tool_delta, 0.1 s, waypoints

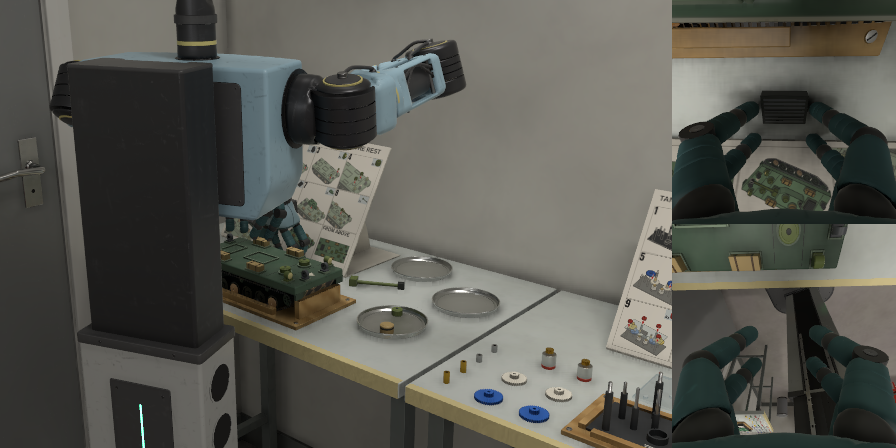R -160 482 1490, -21 95 -23, 74 0 -67, 48, tips 18 -32 131, 19 32 131, -19 32 131, -19 -32 131. L -117 649 1800, 7 99 8, -74 0 67, 47, tips 19 32 130, 19 -31 131, -19 -32 131, -19 32 131. Base. Camera 1449, 0 30 95, 100 0 0

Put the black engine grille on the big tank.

R501500501500501501499t500500500i500500500m500500500r500500500 L500499500500500501493t500496500i500503500m500503500r500497500 B500500500
